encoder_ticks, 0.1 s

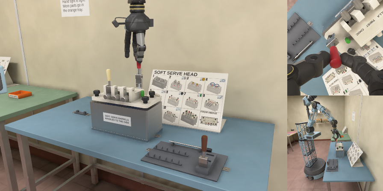R joints 6 26 -10 107 11 46 -83, 676 -128 380, 4 6 -100, 48 87 7, 13, tips 0 -19 175, 30 94 176, 0 17 177, -30 96 176. Torso joints 606. Base. Camera 7 -876 486, 66 71 -26, 73 -68 -3
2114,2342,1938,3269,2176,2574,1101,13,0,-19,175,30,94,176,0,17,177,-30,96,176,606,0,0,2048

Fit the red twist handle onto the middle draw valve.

2065,2312,1947,3293,2165,2579,1163,0,0,6,162,30,95,176,0,-21,156,-30,96,176,606,0,0,2048
